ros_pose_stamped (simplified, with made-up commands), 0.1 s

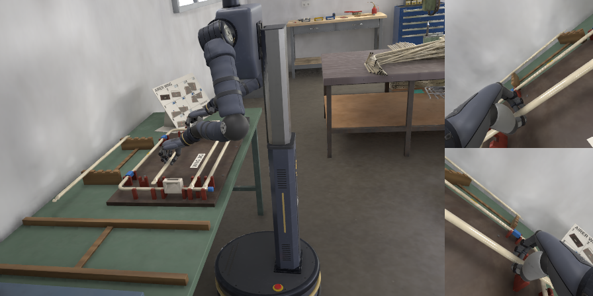R 367 -217 891, 34 1 -94, 94 2 34, 9, tips 15 34 125, 24 58 126, 7 59 125, -10 43 56, -22 42 51. L 358 163 890, 34 1 -94, -94 -2 -34, 9, tips 15 -33 124, 24 -57 126, 7 -57 125, -10 -42 56, -22 -42 51. Base. Camera -301 1628 1562, 25 -89 -37, -97 -23 -11
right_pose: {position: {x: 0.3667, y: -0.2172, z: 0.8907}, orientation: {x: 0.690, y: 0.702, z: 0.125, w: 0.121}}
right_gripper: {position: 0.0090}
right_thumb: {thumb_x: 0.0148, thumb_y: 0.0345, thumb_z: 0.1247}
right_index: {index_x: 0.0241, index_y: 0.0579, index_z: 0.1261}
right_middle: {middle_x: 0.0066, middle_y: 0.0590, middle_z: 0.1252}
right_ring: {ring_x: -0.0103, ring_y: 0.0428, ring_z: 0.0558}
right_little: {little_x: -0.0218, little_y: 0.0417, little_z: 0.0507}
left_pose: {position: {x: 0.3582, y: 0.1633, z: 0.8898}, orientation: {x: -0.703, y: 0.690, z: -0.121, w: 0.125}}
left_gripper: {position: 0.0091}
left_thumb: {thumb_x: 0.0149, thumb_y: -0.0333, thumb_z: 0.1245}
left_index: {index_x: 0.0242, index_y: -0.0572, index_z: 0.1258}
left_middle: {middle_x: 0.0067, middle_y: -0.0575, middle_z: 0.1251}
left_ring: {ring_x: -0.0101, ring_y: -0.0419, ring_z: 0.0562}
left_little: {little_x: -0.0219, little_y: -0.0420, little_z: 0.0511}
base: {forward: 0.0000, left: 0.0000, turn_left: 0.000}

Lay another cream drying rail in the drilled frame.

right_pose: {position: {x: 0.3677, y: -0.2182, z: 0.8877}, orientation: {x: 0.690, y: 0.703, z: 0.124, w: 0.121}}
right_gripper: {position: 0.0000}
right_thumb: {thumb_x: 0.0158, thumb_y: 0.0478, thumb_z: 0.1207}
right_index: {index_x: 0.0223, index_y: 0.0492, index_z: 0.1231}
right_middle: {middle_x: 0.0063, middle_y: 0.0541, middle_z: 0.1232}
right_ring: {ring_x: -0.0106, ring_y: 0.0432, ring_z: 0.0554}
right_little: {little_x: -0.0212, little_y: 0.0408, little_z: 0.0513}
left_pose: {position: {x: 0.3592, y: 0.1623, z: 0.8867}, orientation: {x: -0.702, y: 0.690, z: -0.121, w: 0.125}}
left_gripper: {position: 0.0000}
left_thumb: {thumb_x: 0.0158, thumb_y: -0.0446, thumb_z: 0.1208}
left_index: {index_x: 0.0229, index_y: -0.0513, index_z: 0.1239}
left_middle: {middle_x: 0.0063, middle_y: -0.0518, middle_z: 0.1233}
left_ring: {ring_x: -0.0105, ring_y: -0.0414, ring_z: 0.0568}
left_little: {little_x: -0.0213, little_y: -0.0411, little_z: 0.0517}
